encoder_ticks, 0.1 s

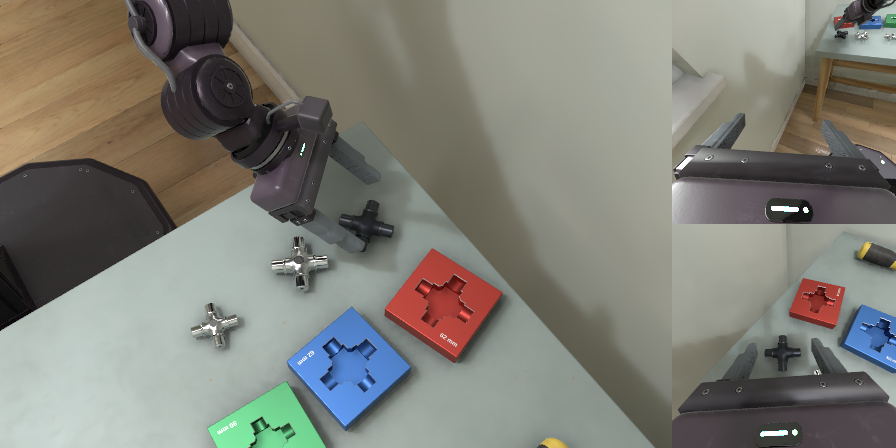R joints 71 -15 133 103 -6 -45 86, 373 -540 55, 47 -51 -72, -74 -67 0, 77. L joints 17 65 -56 127 -21 -15 -146, 394 54 187, 41 -70 -59, -91 -35 -22, 110. Torso joints 842. Camera 139 -872 742, 26 42 -87, 82 -57 -3
2851,1878,3559,3219,1981,1539,3029,77,2246,2785,1416,3497,1812,1873,392,110,842

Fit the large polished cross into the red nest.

2818,1879,3528,3281,1999,1401,2988,77,2246,2785,1415,3498,1812,1873,392,110,842
